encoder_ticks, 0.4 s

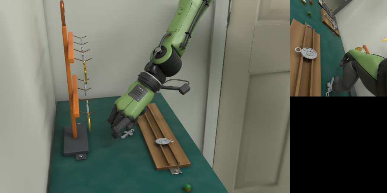R joints -41 76 82 -15 63, 354 -642 23, 5 -41 -91, 99 -7 9, 21, tips 16 22 107, 17 72 107, 6 43 74, -10 40 66. Torso joints 708. Camera 980 -296 438, -84 -37 -40, -41 91 0
1584,2916,2980,1881,2769,21,16,22,107,17,72,107,6,43,74,-10,40,66,708

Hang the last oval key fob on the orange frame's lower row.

1538,2960,2961,2039,2679,22,16,22,106,17,73,107,6,43,74,-10,41,65,708
